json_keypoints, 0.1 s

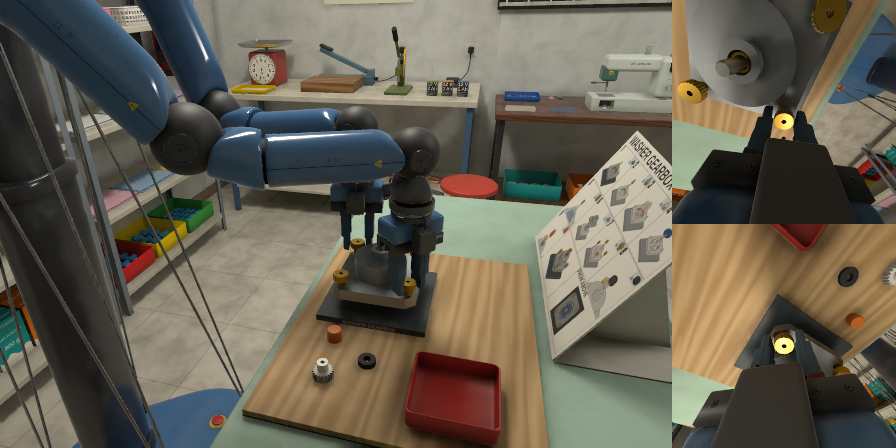R 597 -90 932, 0 0 -100, -82 -57 0, 32. L 503 44 933, 0 -1 -100, -100 1 0, 32. Base. Camera 577 -752 1367, -13 89 -44, 99 13 -3
{"right": {"points": [598.0, -89.4, 1052.4, 618.6, -74.7, 932.2, 576.1, -104.5, 932.5]}, "left": {"points": [502.5, 44.6, 1053.1, 477.1, 44.3, 933.0, 528.7, 43.6, 933.2]}, "base": [0.0, 0.0, 0.000]}

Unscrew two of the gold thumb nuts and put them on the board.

{"right": {"points": [597.1, -89.5, 1052.0, 623.3, -86.4, 932.1, 571.8, -92.8, 931.9]}, "left": {"points": [503.1, 44.7, 1052.8, 480.5, 56.4, 932.7, 525.8, 31.5, 932.9]}, "base": [0.0, -0.1, 0.000]}
